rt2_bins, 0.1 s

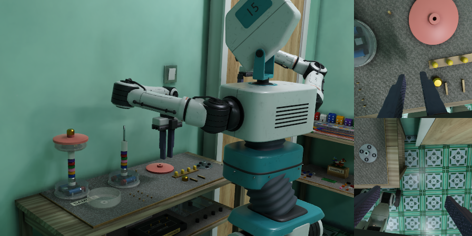R 420 -320 316, 0 0 -100, 0 -100 0, 128. L 429 152 119, 0 1 -100, 14 -99 -1, 29. Base. Camera -855 1059 621, 78 -58 -21, -59 -81 3

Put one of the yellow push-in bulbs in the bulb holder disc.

0 128 128 128 128 128 128 0 129 114 119 128 128 130 198 128 128 128
